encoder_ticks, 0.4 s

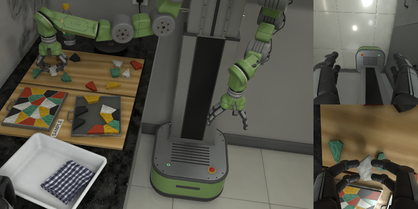R joints 75 15 53 39 130 134 -50, 212 -699 60, 0 -1 -100, -26 97 -1, 23, tips 18 -20 130, 18 19 130, -18 19 131, -18 -22 132. L joints -22 -37 71 76 123 144 -125, 381 77 26, 0 0 -100, 0 -100 0, 126, tips 18 74 147, 18 -74 147, -18 -74 147, -18 74 147. Torso joints 709. Base. Camera 1406 -172 978, -75 -3 -66, -10 99 7
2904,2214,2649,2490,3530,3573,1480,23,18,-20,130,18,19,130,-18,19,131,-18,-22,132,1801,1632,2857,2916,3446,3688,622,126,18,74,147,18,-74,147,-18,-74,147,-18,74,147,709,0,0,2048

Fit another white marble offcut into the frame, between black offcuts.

2759,2068,2802,2487,3522,3585,1089,8,18,-19,130,18,15,129,-18,14,129,-18,-15,129,1800,1632,2857,2917,3447,3688,622,126,18,74,147,18,-74,147,-18,-74,147,-18,74,147,709,0,0,2048
